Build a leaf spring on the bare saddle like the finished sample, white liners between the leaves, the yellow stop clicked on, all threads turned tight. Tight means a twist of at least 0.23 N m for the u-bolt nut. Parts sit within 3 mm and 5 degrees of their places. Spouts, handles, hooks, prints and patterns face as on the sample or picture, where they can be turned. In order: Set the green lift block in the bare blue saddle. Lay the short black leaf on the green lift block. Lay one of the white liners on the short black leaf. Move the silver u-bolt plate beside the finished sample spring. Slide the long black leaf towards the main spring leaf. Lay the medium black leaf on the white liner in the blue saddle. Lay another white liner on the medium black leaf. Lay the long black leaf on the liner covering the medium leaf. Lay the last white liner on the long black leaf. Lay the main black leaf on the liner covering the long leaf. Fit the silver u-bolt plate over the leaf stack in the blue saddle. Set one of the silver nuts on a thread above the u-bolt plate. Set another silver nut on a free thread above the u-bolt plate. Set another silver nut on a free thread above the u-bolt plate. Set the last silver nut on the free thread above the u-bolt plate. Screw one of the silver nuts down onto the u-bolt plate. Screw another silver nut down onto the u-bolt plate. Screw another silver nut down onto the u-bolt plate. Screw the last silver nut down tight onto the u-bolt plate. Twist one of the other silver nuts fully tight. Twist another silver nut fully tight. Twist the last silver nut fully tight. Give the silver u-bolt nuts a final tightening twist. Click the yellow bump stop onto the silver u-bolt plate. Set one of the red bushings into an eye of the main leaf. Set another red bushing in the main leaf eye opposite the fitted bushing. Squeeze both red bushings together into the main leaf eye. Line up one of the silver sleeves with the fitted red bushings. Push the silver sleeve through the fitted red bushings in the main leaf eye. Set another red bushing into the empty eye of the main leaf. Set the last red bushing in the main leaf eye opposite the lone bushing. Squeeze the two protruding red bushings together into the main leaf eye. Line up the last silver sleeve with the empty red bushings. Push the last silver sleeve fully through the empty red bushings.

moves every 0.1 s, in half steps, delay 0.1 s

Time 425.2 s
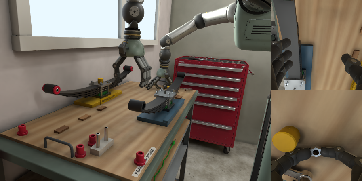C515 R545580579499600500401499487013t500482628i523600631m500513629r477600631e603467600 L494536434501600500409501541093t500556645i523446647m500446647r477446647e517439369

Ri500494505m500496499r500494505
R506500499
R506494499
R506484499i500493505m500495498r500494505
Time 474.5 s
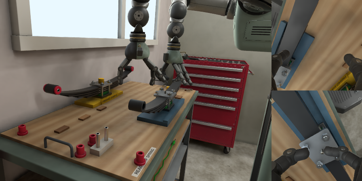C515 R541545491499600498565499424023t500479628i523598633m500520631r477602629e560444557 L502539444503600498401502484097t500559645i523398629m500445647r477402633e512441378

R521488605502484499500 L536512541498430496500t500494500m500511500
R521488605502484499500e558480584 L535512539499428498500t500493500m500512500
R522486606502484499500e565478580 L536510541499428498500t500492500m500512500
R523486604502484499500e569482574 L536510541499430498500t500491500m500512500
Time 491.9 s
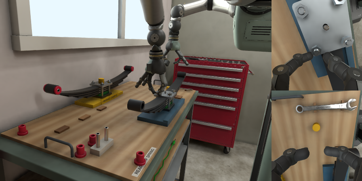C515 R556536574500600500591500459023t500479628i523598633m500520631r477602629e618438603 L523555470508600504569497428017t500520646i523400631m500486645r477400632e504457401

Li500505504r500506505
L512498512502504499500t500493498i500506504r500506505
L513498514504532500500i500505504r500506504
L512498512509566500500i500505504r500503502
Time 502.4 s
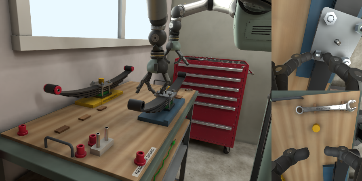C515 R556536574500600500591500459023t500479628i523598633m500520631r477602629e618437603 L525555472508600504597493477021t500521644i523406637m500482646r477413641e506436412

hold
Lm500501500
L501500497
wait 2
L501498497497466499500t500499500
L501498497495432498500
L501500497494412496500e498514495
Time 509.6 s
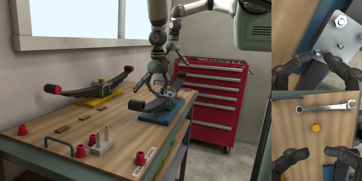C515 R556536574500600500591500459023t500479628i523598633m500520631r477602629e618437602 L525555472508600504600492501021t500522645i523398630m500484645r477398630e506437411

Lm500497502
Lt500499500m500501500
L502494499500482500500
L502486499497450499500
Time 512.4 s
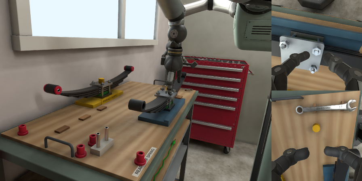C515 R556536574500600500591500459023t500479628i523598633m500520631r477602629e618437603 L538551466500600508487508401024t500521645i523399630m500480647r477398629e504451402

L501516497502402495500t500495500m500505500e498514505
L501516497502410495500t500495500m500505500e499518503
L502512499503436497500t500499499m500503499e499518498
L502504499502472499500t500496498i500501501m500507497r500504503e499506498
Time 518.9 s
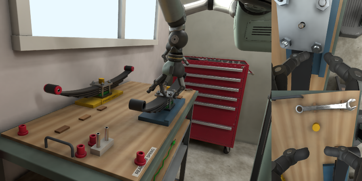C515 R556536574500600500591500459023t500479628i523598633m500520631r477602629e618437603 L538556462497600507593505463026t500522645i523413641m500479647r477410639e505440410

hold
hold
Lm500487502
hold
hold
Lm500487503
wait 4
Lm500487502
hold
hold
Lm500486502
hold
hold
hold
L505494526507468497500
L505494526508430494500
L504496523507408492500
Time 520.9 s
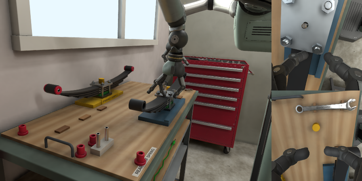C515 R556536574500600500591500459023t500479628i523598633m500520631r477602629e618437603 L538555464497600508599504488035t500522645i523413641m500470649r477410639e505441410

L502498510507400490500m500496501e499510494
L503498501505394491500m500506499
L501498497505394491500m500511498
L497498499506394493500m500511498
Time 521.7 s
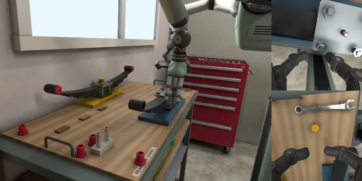C515 R558536574500600500591500459023t500479628i523598633m500520631r477602629e618437602 L545555464502600508513492599028t500523645i523413641m500477647r477410639e504446408

L453498512504384500500t500496499e500504491
L484502498505388491500t500499500i500496497r500497498
L502498495505390491500t500501500i500495497r500496497
L511498495503390492500t500502500m500503499
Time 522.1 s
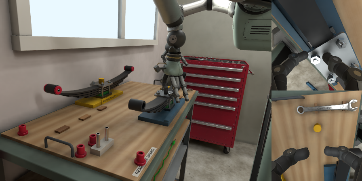C515 R555536575501600500591500459023t500479628i523598633m500520631r477602629e618437603 L537555466498600509434492574026t500520645i523411639m500477648r477408638e504448406

L510500498503392492500t500503501e499508503
L504500500503392492500
L500500500502394490500
L499502498504392489500m500499500
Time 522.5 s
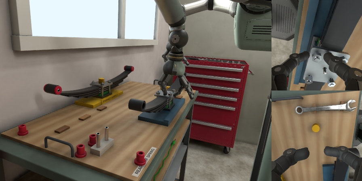C515 R557536575500600500591500459023t500479628i523598633m500520631r477602629e618437603 L539555466497600509400497502025t500522645i523408638m500479647r477406636e504450405

L500502496504394489500e500512491
L503502497504392489500m500501500
L502502499504392489500
L495498504505392491500m500506499e500506496
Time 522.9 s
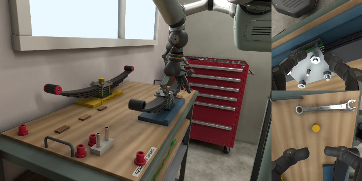C515 R557536574500600500591500459023t500479628i523598633m500520631r477602629e618437603 L540555465499600509430505429031t500523645i523408638m500474648r477406636e504453404

L489498509504392494500t500497500i500489491r500492493
L482498513505390496500t500494500m500508499
L472498515505388496500t500494500m500508499r500493494e500506496
L462498513504396498500t500494499m500507499e503500492
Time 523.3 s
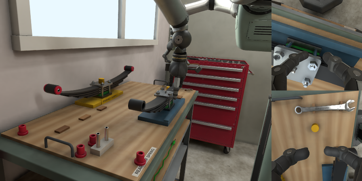C515 R558536574500600500591500459023t500479628i523598633m500520631r477602629e618437602 L541555466498600509502509400019t500519645i523399630m500482647r477399630e504454404

L485504500504414494500t500495499m500505500e500504496
L498500495504450498500t500497499i500501500m500504499r500501501
L505502496502482499500t500496499i500506505m500506498r500505504
Li500506505r500506505
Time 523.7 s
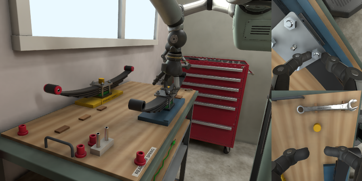C515 R556536574500600500591500459023t500479628i523598633m500520631r477602629e618437603 L538555466498600509542510410014t500515644i523399631m500483647r477399630e503454403

Lt500497499i500505504m500507497r500506505
L504500500501508502500i500506505r500506505
L504500498500536504500i500507505r500507505
L504500498498570505500i500507504m500507498r500507504
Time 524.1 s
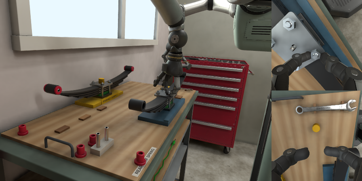C515 R556536574500600500591500459023t500479628i523598633m500520631r477602629e618437603 L538555466497600509532510406014t500514644i523407636m500483646r477406636e504454403

L504500498497592508500
L505500498498604510500i500504502r500504502e501492506
L505500498498608510500
L505500496495608509500
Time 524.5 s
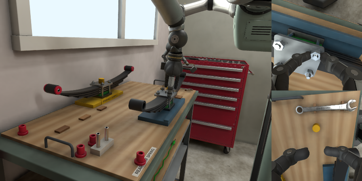C515 R556536574500600500591500459023t500479628i523598633m500520631r477602629e618437603 L538555467497599510459508409014t500515644i523413640m500483646r477412640e504453403

L504500494495610509500e501490506
L504502494495610509500
L504502494496608511500
L501502497498608510500e501490506
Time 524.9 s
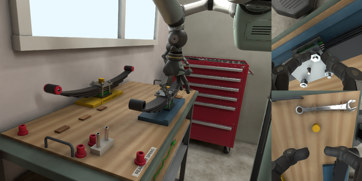C515 R557536574500600500591500459023t500479628i523598633m500520631r477602629e618437603 L539555465498600509405501468015t500517645i523413640m500485646r477413640e504451404

L500502504498608510500
L500500511498608510500
L503500516500612509500
L505498522500612509500t500494498i500500501r500501501e500490515
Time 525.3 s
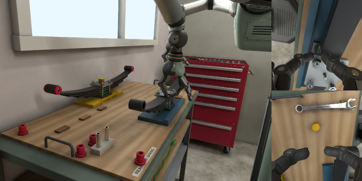C515 R556536573500600501591500459023t500479628i523598633m500520631r477602629e618437602 L537555462497600507411494546008t500515644i523413640m500489645r477413640e504449404

L514496527501610508500t500496499e500486515
L521496528501612506500e500490515
L518498516497612508500t500500501m500501500e500492515
L517498508497610508500
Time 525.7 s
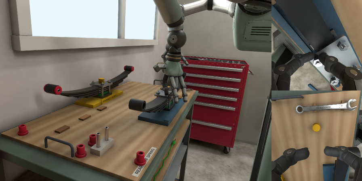C515 R556536575500600500591500459023t500479628i523598633m500520631r477602629e619437603 L537555466497600508473491596012t500514644i523413641m500485646r477414641e504446408

L515500500497610508500i500500499
L511500495497612508500m500508497
L507502492497610508500t500494498e502492504
L506502493497608508500e502488505
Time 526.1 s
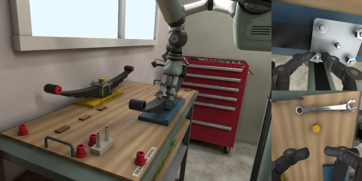C515 R557536575500600500591500459023t500479628i523598633m500520631r477602629e619437603 L538555467497600509544493589014t500517645i523414640m500485647r477414641e504445409

L506502493495608509500
L501502493496610511500t500494498i500500501m500507498
L498504495496608511500t500498499i500500501m500502499
L498504495496608511500t500501500i500501500m500498501
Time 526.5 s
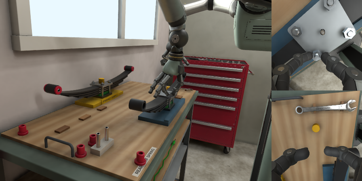C515 R557536574500600500591500459023t500479628i523598633m500520631r477602629e618437603 L539555467497599510598501520014t500516645i523412640m500485646r477414641e505442409

L498504495496600511500t500502500i500501500m500497500e502490510
L498502496497582508500m500497501
L501500497498548505500t500501500m500496501
L501500497499518503500t500503500m500494501
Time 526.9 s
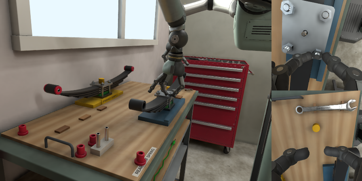C515 R556536574500600500591500459023t500479628i523598633m500520631r477602629e618437603 L538555466497600509592506462017t500519645i523414640m500484646r477414641e505440411

Lm500493501
Lm500492501
L502500499501494497500
L502500499502464495500m500495501
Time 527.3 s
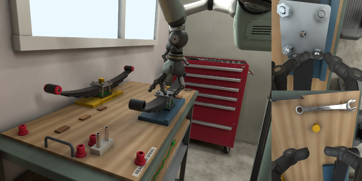C515 R556536574500600500591500459023t500479628i523598633m500520631r477602629e618437603 L538555466497600509592506462026t500522645i523414640m500478646r477414641e505440411

L501500497502430495500m500496501
L501500497503408492500e499508498
L501502497504396489500
L501502497504390489500m500499501
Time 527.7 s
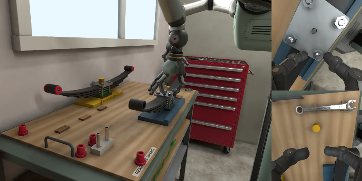C515 R557536575500600500591500459023t500479628i523598633m500520631r477602629e618437603 L538555467497600509597500524028t500522645i523414640m500476646r477414641e504442410

L503502497502388490500e497512499
L500500500505390491500t500498499i500484489m500503500r500484488
L492498506506390493500t500495498m500505498r500484489
L485498511506386493500t500493498i500493495m500508498r500492495e499508494
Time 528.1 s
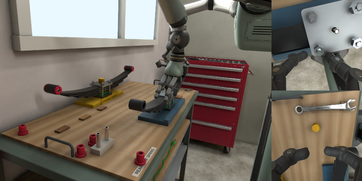C515 R557536574500600500591500459023t500479628i523598633m500520631r477602629e618437602 L542555464499600508549493587029t500524646i523402633m500477647r477403633e504445408

L476496515505384496500i500504503r500504503e499502498
L465496516505384496500i500506505m500504499r500506505e501504493
L457498511504382498500t500502500i500495496m500498501r500495496e500504489
L488504497502386490500t500504501i500493494e498508496
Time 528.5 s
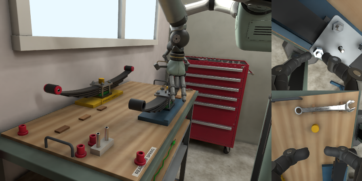C515 R556536575500600500591500459023t500479628i523598633m500520631r477602629e618437603 L538555467498600509468491594020t500519644i523404634m500481646r477403634e504447407

L502500495505386491500
L509500496506388493500
L508500499503390492500m500499501
L503500501502392490500e499510498
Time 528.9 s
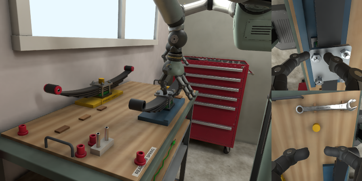C515 R557536574500600500591500459023t500479628i523598633m500520631r477602629e618437603 L538555466498600509408494538025t500522645i523398629m500480647r477399630e504449406

L500502500504390489500
L501502497504392489500m500501500e500508496
L502502495504392489500
L503502497504390489500
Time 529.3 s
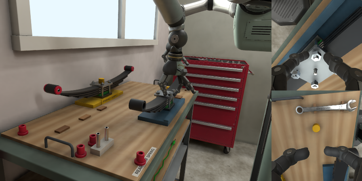C515 R556536575500600500591500459023t500479628i523598633m500520631r477602629e618437603 L539555467498600509406501467027t500522645i523397629m500477647r477399630e504450405

L500500500505392491500m500504499
L494498505505390491500m500506498e501508497
L487498510504388494500t500498500m500506499e500504500
L480496514505386496500t500495500m500508499e500506500
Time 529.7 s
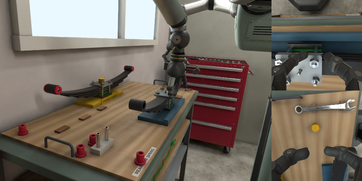C515 R557536574500600500591500459023t500479628i523598633m500520631r477602629e618438602 L543556464500600508468508406027t500522645i523397629m500477647r477399630e504454404

L471496513505386496500m500506500e500502496
L467500509505396496500t500495500m500504500e500504496
L495504498504412494500t500495500m500501500e500506500
L504500494503448497500t500497499i500501501m500504499r500499499
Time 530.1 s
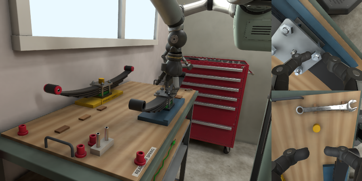C515 R555537575500600500591500459023t500479628i523598633m500520631r477602629e618437603 L538555467498600509543509410017t500518645i523397629m500484646r477399630e503455404

L507500497t500495499i500506505m500507498r500502502
L506500499501498502500t500497499r500504504
Li500506505r500505504
Li500506505r500505504
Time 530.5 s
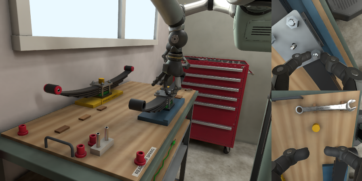C515 R556536574500600500591500459023t500479628i523598633m500520631r477602629e618437603 L538555467497600509550510414014t500515644i523403634m500484647r477403634e503455404

Li500506505r500504503
L504500498500508500500i500506504r500504503
L504500498499538503500i500502501
L504500498498570505500r500503502
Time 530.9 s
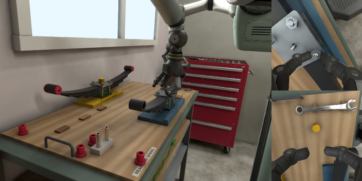C515 R556536574500600500591500459023t500479628i523598633m500520631r477602629e618437603 L538555467497600509540510409014t500515644i523410639m500484647r477407637e504455404

L504500498497594508500i500502501
L504502498498606510500e500490504
L505502498498612510500i500504503r500502501
L505500496496612511500
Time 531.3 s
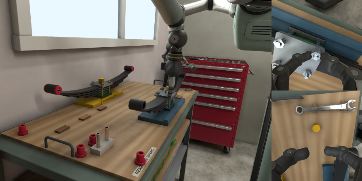C515 R556536574500600500591500459023t500479628i523598633m500520631r477602629e618437603 L538555467497599510467508406014t500515644i523411640m500484646r477409639e504453404

L505500496495612509500r500502501
L506502495495610509500i500500499r500503502e500492504
L504502494496612511500e500488504
L502502495496612511500
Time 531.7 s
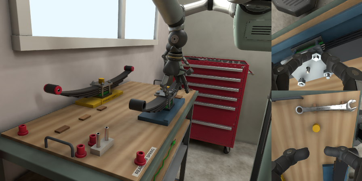C515 R557536574500600500591500459023t500479628i523598633m500520631r477602629e618437603 L539555466498600509408501461016t500518645i523413640m500485646r477412640e504451405

L501500502498612510500i500501500
L500500509498612510500e499488507
L501500517500612509500e500484515
L506498524500612509500
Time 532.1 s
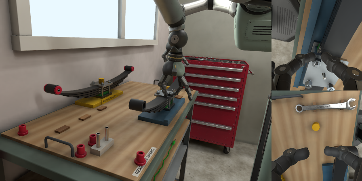C515 R556536573500600501591500459023t500479628i523598633m500520631r477602629e618437602 L537555463497600507409495540007t500516644i523414640m500491644r477413641e504448405

L512496527501614508500t500496499
L522496530501614506500m500501500
L528496529500618504500t500500501e499494513
L518498511497614508500m500503499e500490504
